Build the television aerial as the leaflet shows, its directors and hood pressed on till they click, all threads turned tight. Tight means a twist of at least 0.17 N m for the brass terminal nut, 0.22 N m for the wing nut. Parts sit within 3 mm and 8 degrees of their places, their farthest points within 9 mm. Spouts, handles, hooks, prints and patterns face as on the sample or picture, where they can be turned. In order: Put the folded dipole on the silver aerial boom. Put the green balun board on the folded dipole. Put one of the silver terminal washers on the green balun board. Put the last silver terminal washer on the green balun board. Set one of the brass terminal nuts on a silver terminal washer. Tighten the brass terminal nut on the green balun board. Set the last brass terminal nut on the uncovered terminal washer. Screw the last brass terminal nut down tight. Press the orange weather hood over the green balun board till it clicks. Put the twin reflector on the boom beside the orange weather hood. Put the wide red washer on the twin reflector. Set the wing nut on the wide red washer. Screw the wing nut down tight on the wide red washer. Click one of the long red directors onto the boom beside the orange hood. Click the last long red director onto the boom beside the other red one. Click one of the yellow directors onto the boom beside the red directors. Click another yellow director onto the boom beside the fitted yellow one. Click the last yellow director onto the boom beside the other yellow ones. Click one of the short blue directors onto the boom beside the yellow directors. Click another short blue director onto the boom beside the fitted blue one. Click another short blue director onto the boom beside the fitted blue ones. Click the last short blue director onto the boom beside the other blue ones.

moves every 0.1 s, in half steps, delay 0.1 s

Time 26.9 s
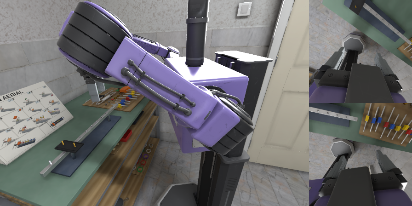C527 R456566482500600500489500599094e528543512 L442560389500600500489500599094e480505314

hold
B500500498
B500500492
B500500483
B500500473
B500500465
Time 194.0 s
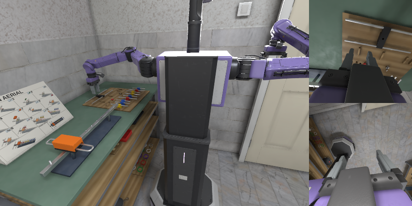C527 R673566476500600500596500473094e674543398 L375613530500600499532501595041e458541527

L482546613e458544481
L486536579
L490522546
hold
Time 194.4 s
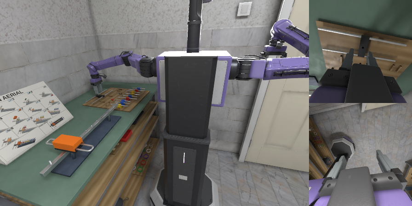C527 R673566476500600500596500473094e674543398 L373620547500600499533501595041e452547525

hold
hold
hold
hold
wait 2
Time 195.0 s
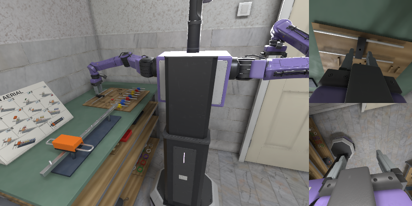C527 R673566476500600500596500473094e674543398 L372621549500600500533500595041e451549524

hold
L501510498
L499522497500502500500
L499534497
L500540500
L500536500
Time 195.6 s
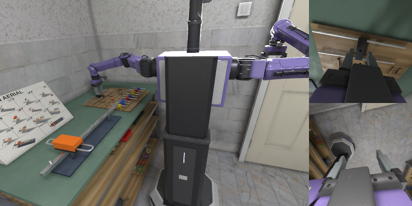C527 R673566476500600500596500473094e674543398 L372624549500600500533500594041e450550523

L500530500
L501520498
L500514500
L500508500
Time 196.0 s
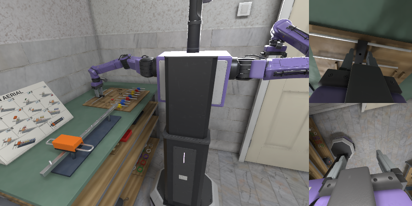C527 R673566476500600500596500473094e674543398 L372629549500600500533500594041e449553523

hold
hold
L500500500500500500460
hold
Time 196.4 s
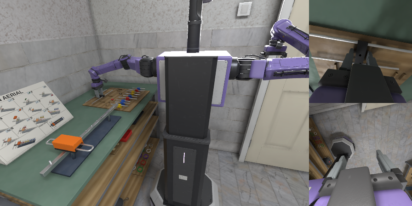C527 R673566476500600500596500473094e674543398 L372630549500600500533500594041e449553523

hold
hold
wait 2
L500482496
L502464486
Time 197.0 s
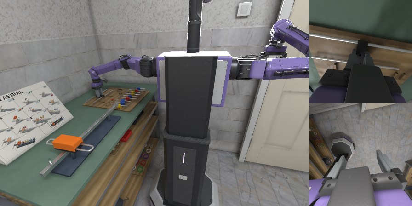C527 R673566476500600500596500473094e674543398 L372630549500600500533500594026e449553523

L505448454500496500500e525466518
L510440415500492500500
L515434375498486499500
L517432345498478499500e535446516
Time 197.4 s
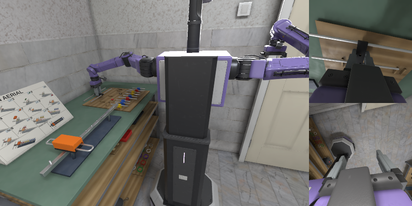C527 R673566476500600500596500473094e674543398 L373622541500600501531500595026e452549525

L521434327498470499500e525450509
L520438318498464499500e513458501
L522442315498460499500e501460494
L523444313499456497500e484468486
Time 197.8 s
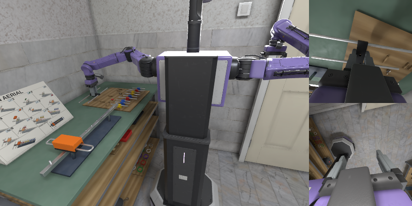C527 R673566476500600500596500473094e674543398 L376612516500600500517500599026e457541527

L523448313501452498500e470470478
L522452310501450498500e461480474
L522454310498448499500e451486467
L522456310498448499500e440488458
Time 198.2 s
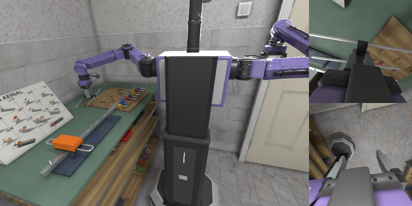C527 R673566476500600500596500473094e674543398 L379604487500600501492499600026e454536524

L522458310498446499500e430492446
L522462310498444499500e423496437
L522466310498444499500e417502426
L522468310498444499500e412510412
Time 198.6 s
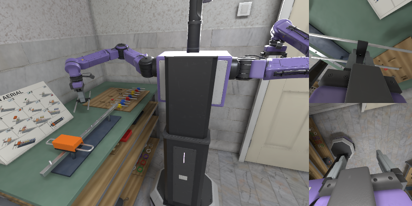C527 R673566476500600500596500473094e674543398 L382598458500600501464500593026e444534517

L522472310500444500500e414516404
L523474308500444500500e413530391
L523480308498446499500
L523484308498446499500
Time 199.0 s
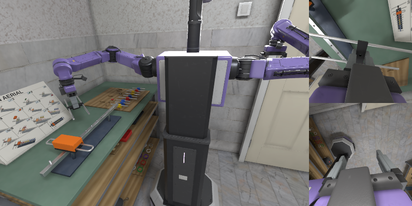C527 R673566476500600500596500473094e674543398 L386593429500600501437499578026e431536502

L523490308498448499500
L523496308497450501500
Re498500499 L523504308497452501500e464578326
L522510306497454501500e482560316
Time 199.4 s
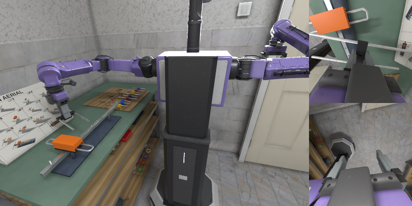C527 R673566476500600500596500473094e674543398 L389592399501600501418500558026e419546480

L522520306499458502500e500528314
L522528310499460502500e519516316
L518540328498466504500e532506332
L514550351498470504500e542504352
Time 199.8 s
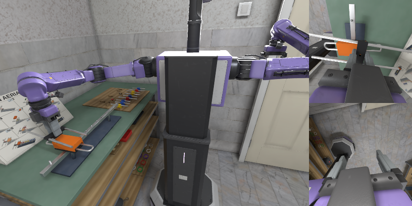C527 R673566476500600500596500472094e674543398 L393596370502600501407502538026e418554452

L510550386498478504500e542502387
L507544422498486504500
L500528456498492504500
L498514479
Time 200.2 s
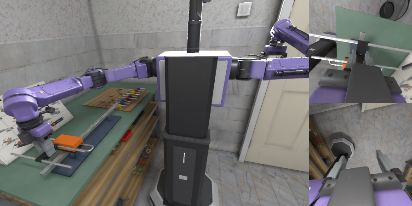C527 R673566475500600500596500473094e674543398 L395603352501600501404501526026e424555431

hold
hold
hold
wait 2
L499500502
